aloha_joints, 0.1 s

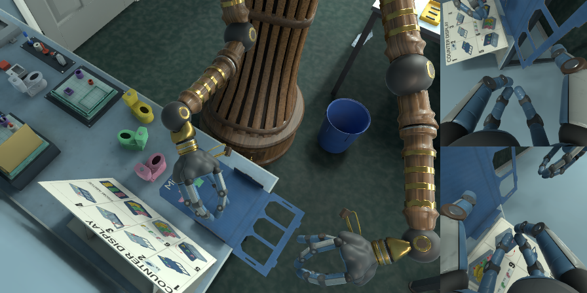R joints -53 34 63 88 20 -66 -24, 870 39 110, 67 57 -47, 67 -19 72, 105, tips 0 -110 179, 15 0 179, 0 15 179, -15 0 179. L joints 33 62 -60 26 115 -71 -45, 933 310 92, 36 -79 -49, -83 -3 -56, 104, tips 0 110 179, 15 0 179, 0 -15 179, -14 0 179. Torso joints 368. Camera 1127 120 1007, -46 -12 -88, -29 96 2
[0.573, 1.084, -1.042, 0.453, 2.001, -1.238, -0.779, 0.53, 0.000, 0.110, 0.179, 0.015, 0.000, 0.179, 0.000, -0.015, 0.179, -0.014, 0.000, 0.179, -0.921, 0.597, 1.094, 1.541, 0.346, -1.157, -0.413, 0.54, 0.000, -0.110, 0.179, 0.015, 0.000, 0.179, 0.000, 0.015, 0.179, -0.015, 0.000, 0.179, 0.368]

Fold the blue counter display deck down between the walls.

[0.584, 1.077, -1.048, 0.479, 1.992, -1.223, -0.767, 0.54, 0.000, 0.110, 0.179, 0.015, 0.000, 0.179, 0.000, -0.015, 0.179, -0.015, 0.000, 0.179, -1.011, 0.579, 1.174, 1.605, 0.273, -1.105, -0.255, 0.54, 0.000, -0.110, 0.179, 0.015, 0.000, 0.179, 0.000, 0.015, 0.179, -0.015, 0.000, 0.179, 0.368]
